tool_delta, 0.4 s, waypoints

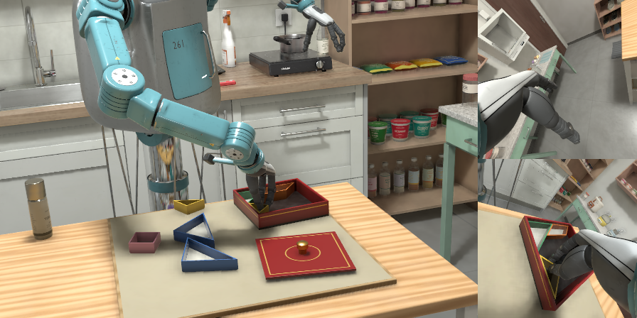R 22 594 1452, 1 100 2, 55 -2 84, 0, tips 15 38 124, 24 50 125, 6 52 126. L 251 318 2080, 0 100 0, -88 0 48, 96, tips 15 12 123, 21 -106 124, 4 -106 125. Base. Camera 641, -2 31 95, 100 6 0

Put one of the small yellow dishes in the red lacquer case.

R501499505500500500501t502512495i498494497m500495497 L500500500 B500500500
